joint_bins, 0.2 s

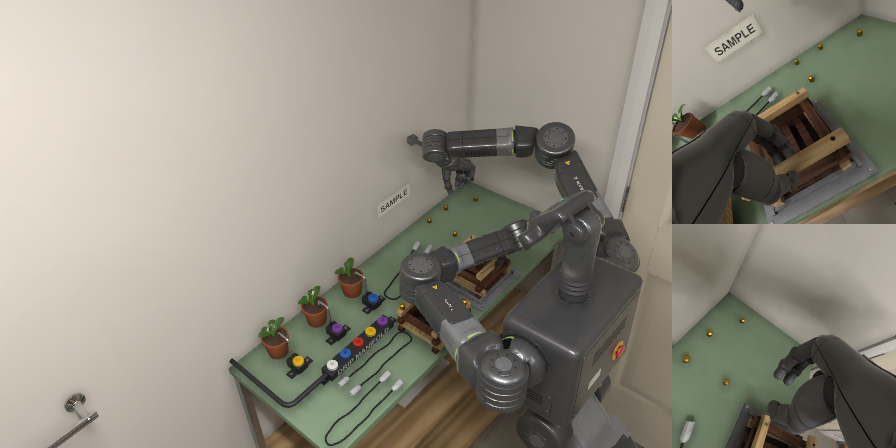R joints 123 31 -121 74 91 -108 124, 536 -322 241, -2 2 -100, -5 -100 -2, 26, tips 15 27 125, 24 67 126, 7 68 126, -10 41 66, -21 39 59. L joints 92 -18 -93 92 52 -90 112, 341 -244 105, -1 -17 -98, -100 5 0, 12, tips 16 -34 124, 24 -61 125, 7 -60 126, -10 -43 56, -22 -42 50. Torso joints 312. Base. Camera -375 939 1391, 59 -51 -63, -71 -70 -10

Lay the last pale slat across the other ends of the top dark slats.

128 128 128 128 128 128 128 69 128 128 128 128 128 128 128 128 128 128 128 128 128 128 128 121 128 126 127 121 128 127 0 127 130 129 128 127 129 128 127 128 128 128 128 128 128 128 128 128 128 128
